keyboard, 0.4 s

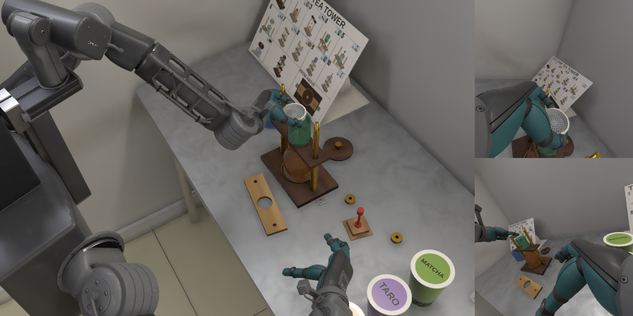R 68 1006 534, -50 57 65, 79 0 62, 96, tips 15 -12 123, 21 106 124, 4 106 125, -13 107 122. L 58 955 895, 75 63 19, 25 0 -97, 35, tips 15 -12 124, 15 -79 126, 6 -45 63, -10 -42 56. Base. Camera 2010, -6 78 62, 100 8 0

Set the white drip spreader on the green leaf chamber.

L> d10 f8 w3 e1 x15
